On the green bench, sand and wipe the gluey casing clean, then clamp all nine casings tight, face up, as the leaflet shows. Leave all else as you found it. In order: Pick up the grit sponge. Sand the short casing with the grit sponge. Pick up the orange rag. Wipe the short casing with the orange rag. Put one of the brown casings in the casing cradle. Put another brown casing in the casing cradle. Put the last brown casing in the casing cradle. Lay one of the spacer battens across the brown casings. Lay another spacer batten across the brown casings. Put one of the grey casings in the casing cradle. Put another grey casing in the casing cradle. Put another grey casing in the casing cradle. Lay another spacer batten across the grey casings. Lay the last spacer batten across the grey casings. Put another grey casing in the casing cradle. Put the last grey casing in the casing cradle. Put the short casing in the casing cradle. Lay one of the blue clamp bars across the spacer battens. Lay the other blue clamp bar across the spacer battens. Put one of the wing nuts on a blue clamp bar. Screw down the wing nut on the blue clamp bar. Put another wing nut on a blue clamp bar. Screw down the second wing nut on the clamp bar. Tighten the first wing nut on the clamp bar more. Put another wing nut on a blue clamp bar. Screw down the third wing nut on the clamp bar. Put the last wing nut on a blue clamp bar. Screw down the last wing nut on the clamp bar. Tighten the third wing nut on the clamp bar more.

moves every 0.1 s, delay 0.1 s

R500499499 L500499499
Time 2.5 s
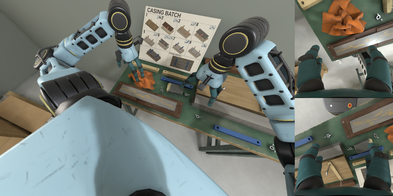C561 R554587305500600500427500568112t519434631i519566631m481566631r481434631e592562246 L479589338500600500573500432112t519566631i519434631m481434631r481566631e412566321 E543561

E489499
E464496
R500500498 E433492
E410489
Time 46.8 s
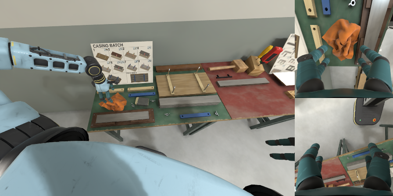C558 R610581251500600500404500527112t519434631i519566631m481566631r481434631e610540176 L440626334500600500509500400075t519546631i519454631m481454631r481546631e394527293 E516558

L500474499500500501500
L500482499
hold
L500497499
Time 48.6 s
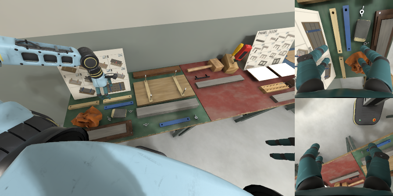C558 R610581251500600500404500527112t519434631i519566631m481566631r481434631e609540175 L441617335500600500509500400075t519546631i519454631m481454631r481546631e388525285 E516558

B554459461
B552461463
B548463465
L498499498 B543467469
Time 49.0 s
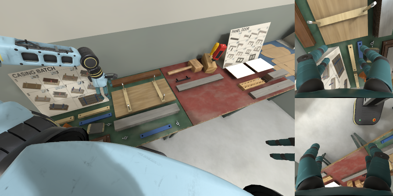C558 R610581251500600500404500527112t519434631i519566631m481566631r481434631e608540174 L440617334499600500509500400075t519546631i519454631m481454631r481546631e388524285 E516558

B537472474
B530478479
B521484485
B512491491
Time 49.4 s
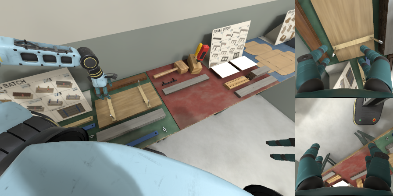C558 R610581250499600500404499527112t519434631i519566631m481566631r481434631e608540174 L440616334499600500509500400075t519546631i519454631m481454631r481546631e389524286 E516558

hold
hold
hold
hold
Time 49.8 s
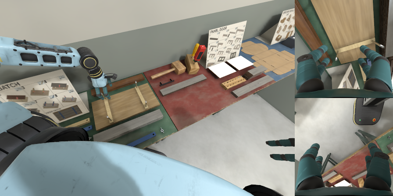C558 R610580251500600500404500527112t519434631i519566631m481566631r481434631e610540175 L440616334500600500509500400075t519546631i519454631m481454631r481546631e392525288 E516558

hold
hold
hold
hold
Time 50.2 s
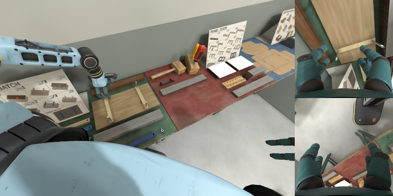C558 R610581251500600500404500527112t519434631i519566631m481566631r481434631e610540176 L440617335500600500509500400075t519546631i519454631m481454631r481546631e391525289 E516558

hold
R499503499e500504500 L499503499e500504500
R500509500e500509501 L500509500e500509500
R500512499e500513500 L500512499e500513500
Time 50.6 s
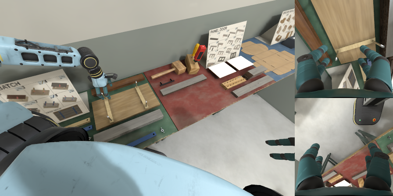C558 R610581251500600500404500527112t519434631i519566631m481566631r481434631e610540176 L440617335500600500509500400075t519546631i519454631m481454631r481546631e392524289 E516558

R500510499e500511500 L500510499e500510500
hold
hold
hold
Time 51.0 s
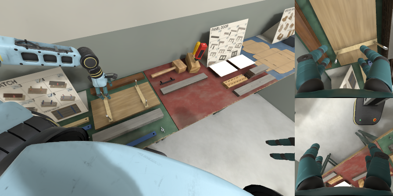C558 R610581251500600500404500527112t519434631i519566631m481566631r481434631e610540176 L440617335500600500509500400075t519546631i519454631m481454631r481546631e392524289 E516558

L501502509500498500500
L502505521500495500500
L504510538500491500500
L506514550500489500500
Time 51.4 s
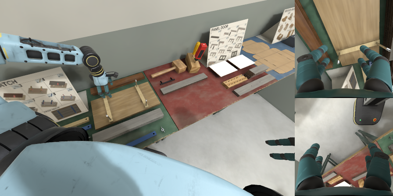C558 R610581251500600500404500527112t519434631i519566631m481566631r481434631e611540176 L441618339500600499513499401075t519546631i519454631m481454631r481546631e394524291 E516558

L507516558501487500500
L508517561501486499500
L508516561502486499500
L508516558502487499500
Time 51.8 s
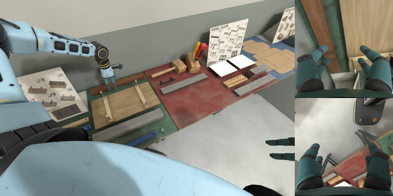C558 R610581251500600500404500527112t519434631i519566631m481566631r481434631e610540176 L443623359499600498528498404075t519546631i519454631m481454631r481546631e406526304 E516558

L507513548502489500500e541517527
L505510536502492500500e543506521
L502505521502495500500e533498513
L501501510
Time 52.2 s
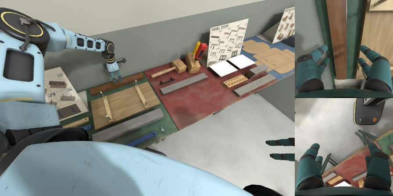C558 R610581251500600500404500527112t519434631i519566631m481566631r481434631e610540175 L445628374500600498540498408075t519546631i519454631m481454631r481546631e420532314 E516558

L499499503
L499499500
hold
hold
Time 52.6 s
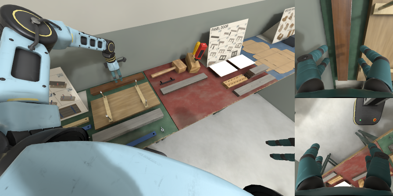C558 R610581251500600500404500527112t519434631i519566631m481566631r481434631e610540175 L446628376500600500541500409075t519546631i519454631m481454631r481546631e424531316 E516558

hold
hold
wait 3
L499492493
L499484485e485488491
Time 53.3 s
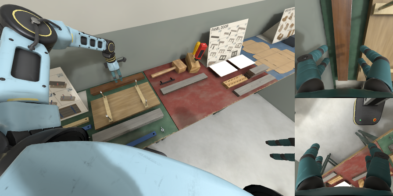C558 R610581251500600500404500527112t519434631i519566631m481566631r481434631e610540175 L446628376500600500541500409075t519546631i519454631m481454631r481546631e424531316 E516558

L498473474
L497466465e468475476
L495464455e463474470
L494468449
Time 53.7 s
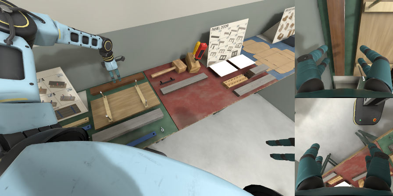C558 R610581251500600500404500527112t519434631i519566631m481566631r481434631e610540175 L445621369500600501541501409075t519546631i519454631m481454631r481546631e417524310 E516558

L493476444
L492483441
L492489440
L492491442
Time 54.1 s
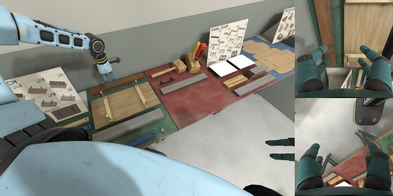C558 R610581251500600500404500527112t519434631i519566631m481566631r481434631e610540176 L443611351500600501541501409075t519546631i519454631m481454631r481546631e404517298 E516558

L494493452e479494469
L495495464e487495477
L497498479e494496487
L498499490e497498494
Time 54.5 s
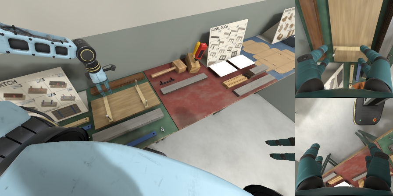C558 R610581251500600500404500527112t519434631i519566631m481566631r481434631e611540176 L441609334500600501541501409075t519546631i519454631m481454631r481546631e396514286 E516558

L499500497499500500500e499499499
hold
hold
hold
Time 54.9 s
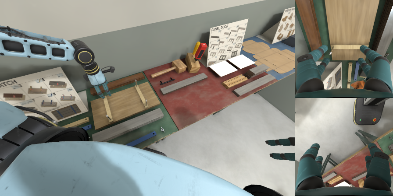C558 R610581251500600500404500527112t519434631i519566631m481566631r481434631e610540176 L440609332500600500541500409075t519546631i519454631m481454631r481546631e395514285 E516558

L497498499500499500500
L492497500501498500500
L485495502501495500500e487509488
L478494503502493499500e481517483
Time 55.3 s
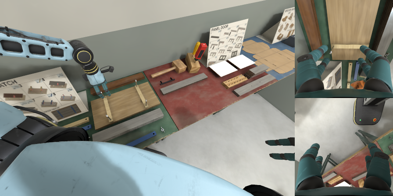C558 R610581251500600500404500527112t519434631i519566631m481566631r481434631e610540176 L439608332500600501542500409075t519546631i519454631m481454631r481546631e394514284 E516558

L474494502501491498500e475525478
L474497501501490498500e475530478
L478500500500491498500e475539480
L487504499499493497500e479548487
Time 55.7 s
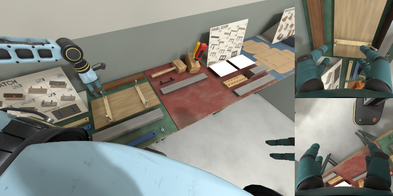C558 R610581251500600500404500527112t519434631i519566631m481566631r481434631e611540176 L431606333503600502552500414075t519546631i519454631m481454631r481546631e387521277 E516558

L497508500498496497500e483554494
L509510501497499497500e490557504
L519509504497503499500e497554514
L527505506498507501500e504550522
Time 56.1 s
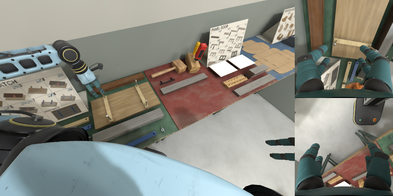C558 R610581251500600500404500527112t519434631i519566631m481566631r481434631e611540176 L430609334507600500556496417075t519546631i519454631m481454631r481546631e381538274 E516558

L530501508499509502500e510542527
L530498509501509503500e514529529
L527495509502509504500e515519527
L522493507502508505500e514511524
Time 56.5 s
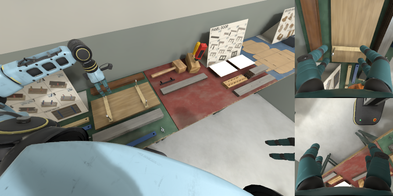C558 R610581251500600500404500527112t519434631i519566631m481566631r481434631e610540176 L440610336505600498547496412075t519546631i519454631m481454631r481546631e383553282 E516558

L515494505502506504500e511508517
L508496502e507504510
L503498500501502501500e503502504
Le501498502
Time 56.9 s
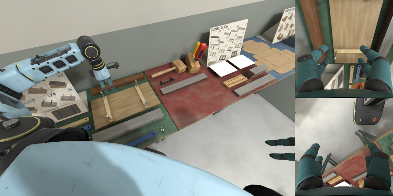C558 R610581251500600500404500527112t519434631i519566631m481566631r481434631e610540176 L445608338500600500541500409075t519546631i519454631m481454631r481546631e387557288 E516558

hold
hold
hold
L500504508
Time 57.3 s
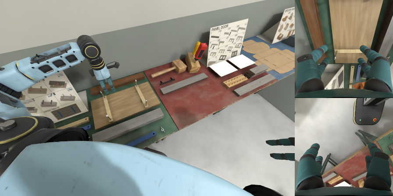C558 R610580251500600500404500527112t519434631i519566631m481566631r481434631e610540176 L445608339500600500540500409075t519546631i519454631m481454631r481546631e387556289 E516558

L499510518
L499518532500499500500
L499524542
L499528550
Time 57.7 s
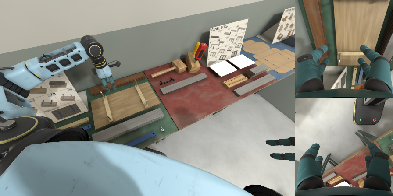C558 R610581251500600500404500527112t519434631i519566631m481566631r481434631e610540176 L445612346500600499541499409075t519546631i519454631m481454631r481546631e389558292 E516558

L499530553
L499530553
L499528550
L499523541
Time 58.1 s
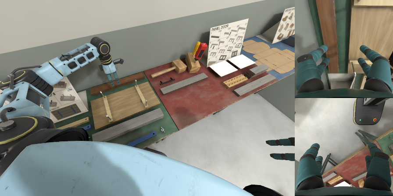C558 R610580251500600500404500527112t519434631i519566631m481566631r481434631e610540176 L445622364500600498541498409075t519546631i519454631m481454631r481546631e399565301 E516558

L499517531
L499510517502499500500
hold
hold
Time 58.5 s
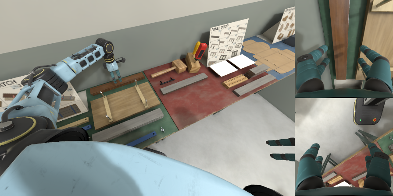C558 R610581251500600500404500527112t519434631i519566631m481566631r481434631e610540175 L444628374500600499542499409075t519546631i519454631m481454631r481546631e408569307 E516558

hold
hold
hold
hold
L499507501t500497500i500504500m500504500r500496500
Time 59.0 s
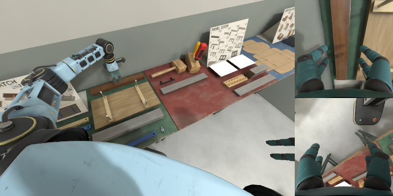C558 R610581251500600500404500527112t519434631i519566631m481566631r481434631e610540175 L444628374500600500542500409075t519546631i519454631m481454631r481546631e408569307 E516558

L499516501500501500500t500491500i500513500m500513500r500487500
L499525501t500496500i500506500m500506500r500494500
L499529501t500502500i500498500m500498500r500502500
L499528501i500494500
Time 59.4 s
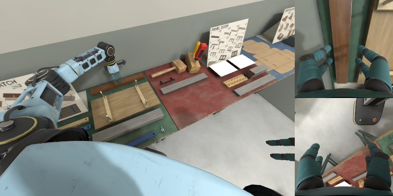C558 R610581251500600500404500527112t519434631i519566631m481566631r481434631e610540176 L444634375500600499541499409062t519540631i519462631m481462631r481538631e410570307 E516558

L499525500t500503500
L499521499
L500518499
L499512499
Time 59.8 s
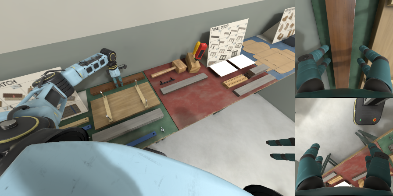C558 R610581251500600500404500527112t519434631i519566631m481566631r481434631e610540175 L444643375500600499541499409072t519544631i519456631m481456631r481544631e412574307 E516558

hold
hold
Lt500494500i500505500m500505500r500495500
Lt500488500i500511500m500511500r500489500
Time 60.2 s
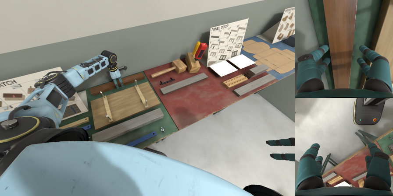C558 R610581251500600500404500527112t519434631i519566631m481566631r481434631e610540175 L444645375500600500541500409072t519544631i519456631m481456631r481544631e413575307 E516558

Lt500488500i500512500m500511500r500489500
Lt500494500i500499500m500499500r500489500
Lt500496499i500508499m500508499r500492499
L500500499t500485496i500526493m500527493r500476493
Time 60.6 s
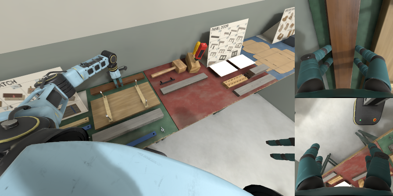C558 R610581251500600500404500527112t519434631i519566631m481566631r481434631e610540175 L444645375500600500541500409054t519533631i519463631m481463631r481533631e413575307 E516558

Lt500474491i500544484m500544484r500461484
Lt500473491i500543483m500543483r500459482
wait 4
L500499499
hold
hold
L500489498
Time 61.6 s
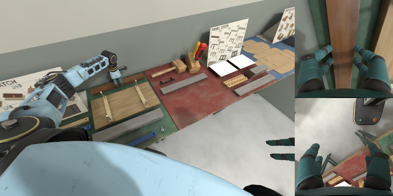C558 R610581251500600500404500527112t519434631i519566631m481566631r481434631e610540175 L444645375500600500541500409048t519530630i519466631m481466631r481531631e413575307 E516558

L501478497
L503463492
L506453484e483484496
L510449474e479482493
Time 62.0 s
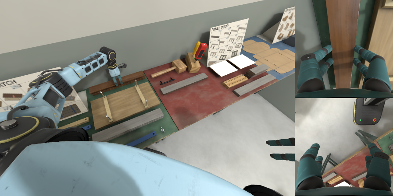C558 R610580251500600500404500527112t519434631i519566631m481566631r481434631e610540175 L445637374500600500541500409048t519530630i519466631m481466631r481531631e411573306 E516558

L514450466e478482491
L517456458
L519462453
L521473448
